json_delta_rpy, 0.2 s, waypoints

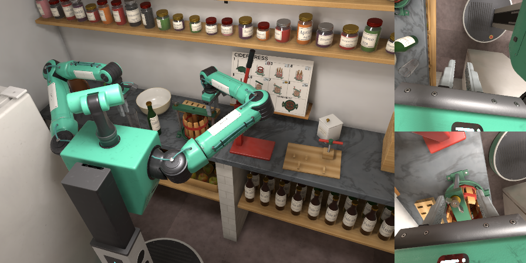R 600 -222 238, -1 0 -100, -97 22 1, 60. L 319 101 400, -1 -2 -100, -99 14 0, 21. Base. Camera -681 -702 1341, 67 31 -67, 32 -94 -11

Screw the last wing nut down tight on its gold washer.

{"right": {"position": {"x": -6.6, "y": -2.6, "z": 0.0}, "rotation": {"roll": 0.0, "pitch": 0.1, "yaw": -0.1}, "grip": 0.54}, "left": {"position": {"x": -0.5, "y": 0.1, "z": 0.1}}, "base": {"forward": -0.1, "left": 0.0, "turn_left": 0.0}}
